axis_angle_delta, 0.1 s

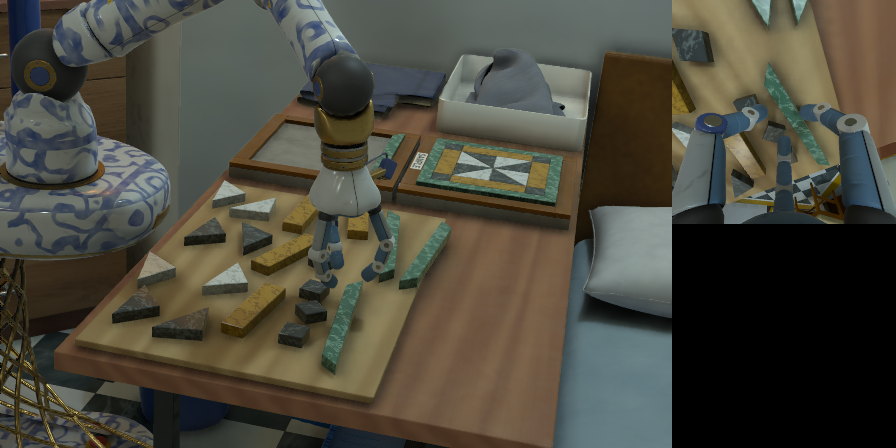R 577 -197 73, 8 2 -100, 56 -83 3, 42, tips 0 -30 146, 25 15 146, -25 15 147. Base. Camera 831 -1498 723, -19 90 -40, 97 24 7

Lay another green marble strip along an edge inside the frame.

position: 0.5 -4.0 -0.7; rotation: -0.64 -0.76 -0.11 0.4; gripper: 4.2; index: 0.0 0.0 0.0; middle: 0.0 0.0 -0.1
base: 0.0 0.0 0.0
